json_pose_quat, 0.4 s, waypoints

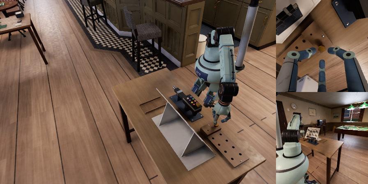R 394 493 98, 1 0 -100, -95 -31 -1, 37, tips 0 -27 146, 23 13 147, -23 14 146. Base. Camera 1092 913 1003, -30 -68 -67, -88 47 -8
{"arm": {"position": [0.394, 0.493, 0.098], "rotation": [0.003, -0.809, 0.588, -0.003], "gripper": 0.037, "thumb": [0.000, -0.027, 0.146], "index": [0.023, 0.013, 0.147], "middle": [-0.023, 0.014, 0.146]}, "base": [0.000, 0.000, 0.000]}

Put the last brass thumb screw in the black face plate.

{"arm": {"position": [0.396, 0.494, 0.059], "rotation": [0.002, -0.808, 0.589, -0.002]}}
